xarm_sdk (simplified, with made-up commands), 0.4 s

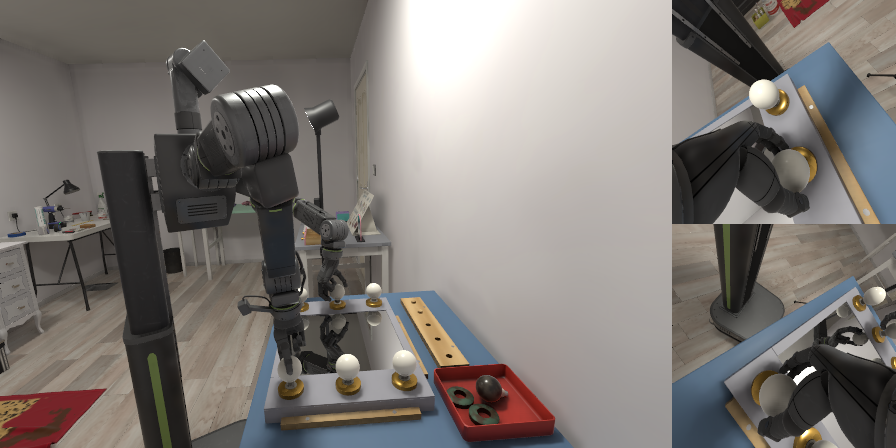R 142 -400 91, -6 -48 -87, 24 84 -48, 57, tips 13 4 105, 20 74 105, 5 74 105, -8 33 55, -18 33 49. L 415 -125 89, 46 -14 -88, 87 -12 48, 56, tips 13 -5 105, 20 -73 105, 5 -73 105, -9 -35 49, -18 -35 44. Base. Camera -45 -953 506, 48 85 -20, 87 -50 -4
right.set_servo_cartesian([142.1, -400.3, 90.8, -151.0, 3.7, 166.2])
right.set_gripper_position(603)
right.move_thumb(13.1, 4.1, 104.7)
right.move_index(20.1, 73.9, 105.4)
right.move_middle(5.4, 73.9, 105.0)
right.move_ring(-8.3, 33.4, 54.9)
right.move_little(-18.3, 33.1, 49.3)
left.set_servo_cartesian([414.7, -125.4, 88.6, 151.4, 3.6, 80.4])
left.set_gripper_position(591)
left.move_thumb(12.7, -4.7, 104.6)
left.move_index(20.0, -73.2, 105.3)
left.move_middle(5.4, -73.4, 105.2)
left.move_ring(-8.8, -34.9, 48.9)
left.move_little(-18.4, -34.5, 44.5)
base.move(0.0, 0.0, 0.0)

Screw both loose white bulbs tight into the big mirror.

right.set_servo_cartesian([140.7, -401.4, 91.1, -151.2, 3.6, 223.6])
right.set_gripper_position(606)
right.move_thumb(13.0, 4.0, 104.7)
right.move_index(20.1, 74.7, 105.4)
right.move_middle(5.4, 73.3, 105.1)
right.move_ring(-8.4, 33.4, 55.1)
right.move_little(-17.5, 33.2, 50.0)
left.set_servo_cartesian([415.1, -126.8, 88.4, 151.2, 3.4, 142.9])
left.set_gripper_position(609)
left.move_thumb(12.7, -4.3, 104.6)
left.move_index(19.9, -74.0, 105.2)
left.move_middle(5.4, -74.2, 105.2)
left.move_ring(-8.7, -34.3, 52.9)
left.move_little(-18.3, -33.6, 48.0)
base.move(0.0, -0.1, 0.0)
